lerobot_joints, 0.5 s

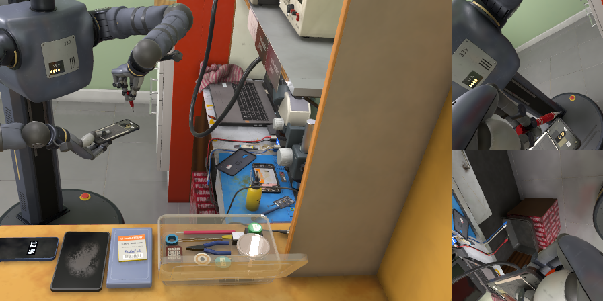R joints 49 66 -72 131 -84 27 -47, 391 -47 912, 8 99 15, 18 14 -97, 2, tips 15 36 124, 21 53 125, 4 53 126, -12 50 120, -27 49 109. L joints 108 8 -98 75 144 -115 -126, 417 21 1032, -10 -2 -100, 94 -32 -9, 0, tips 14 -46 122, 24 -49 125, 6 -51 125, -11 -42 56, -22 -42 51. Torso joints 611. Camera 1371 -853 1711, -47 69 -55, 78 61 10
{"right_j1.pos": 48.7, "right_j2.pos": 66.1, "right_j3.pos": -72.2, "right_j4.pos": 130.9, "right_j5.pos": -84.2, "right_j6.pos": 27.1, "right_j7.pos": -46.8, "right_grip.pos": 2, "right_thumb_x.pos": 15.1, "right_thumb_y.pos": 36.4, "right_thumb_z.pos": 124.3, "right_index_x.pos": 20.9, "right_index_y.pos": 53.3, "right_index_z.pos": 125.3, "right_middle_x.pos": 4.4, "right_middle_y.pos": 52.8, "right_middle_z.pos": 125.7, "right_ring_x.pos": -12.2, "right_ring_y.pos": 50.0, "right_ring_z.pos": 120.0, "right_little_x.pos": -27.4, "right_little_y.pos": 48.9, "right_little_z.pos": 108.8, "left_j1.pos": 108.5, "left_j2.pos": 7.9, "left_j3.pos": -98.1, "left_j4.pos": 74.8, "left_j5.pos": 143.6, "left_j6.pos": -115.2, "left_j7.pos": -126.3, "left_grip.pos": 0, "left_thumb_x.pos": 14.3, "left_thumb_y.pos": -46.0, "left_thumb_z.pos": 122.2, "left_index_x.pos": 23.8, "left_index_y.pos": -48.7, "left_index_z.pos": 125.0, "left_middle_x.pos": 5.8, "left_middle_y.pos": -51.3, "left_middle_z.pos": 125.2, "left_ring_x.pos": -10.5, "left_ring_y.pos": -42.5, "left_ring_z.pos": 56.0, "left_little_x.pos": -21.9, "left_little_y.pos": -41.5, "left_little_z.pos": 51.3, "t1.pos": 611.4}

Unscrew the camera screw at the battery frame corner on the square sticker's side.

{"right_j1.pos": 48.7, "right_j2.pos": 66.2, "right_j3.pos": -72.1, "right_j4.pos": 131.1, "right_j5.pos": -84.0, "right_j6.pos": 27.1, "right_j7.pos": -46.9, "right_grip.pos": 0, "right_thumb_x.pos": 19.2, "right_thumb_y.pos": 65.3, "right_thumb_z.pos": 111.4, "right_index_x.pos": 19.2, "right_index_y.pos": 30.9, "right_index_z.pos": 113.7, "right_middle_x.pos": 4.6, "right_middle_y.pos": 49.3, "right_middle_z.pos": 124.3, "right_ring_x.pos": -11.6, "right_ring_y.pos": 46.3, "right_ring_z.pos": 118.3, "right_little_x.pos": -27.3, "right_little_y.pos": 48.8, "right_little_z.pos": 108.8, "left_j1.pos": 114.0, "left_j2.pos": 4.7, "left_j3.pos": -105.7, "left_j4.pos": 75.0, "left_j5.pos": 145.0, "left_j6.pos": -115.0, "left_j7.pos": -138.1, "left_grip.pos": 0, "left_thumb_x.pos": 15.4, "left_thumb_y.pos": -47.7, "left_thumb_z.pos": 121.4, "left_index_x.pos": 22.8, "left_index_y.pos": -46.7, "left_index_z.pos": 124.0, "left_middle_x.pos": 6.2, "left_middle_y.pos": -47.6, "left_middle_z.pos": 123.4, "left_ring_x.pos": -10.6, "left_ring_y.pos": -42.4, "left_ring_z.pos": 55.8, "left_little_x.pos": -21.4, "left_little_y.pos": -41.5, "left_little_z.pos": 51.3, "t1.pos": 611.3}
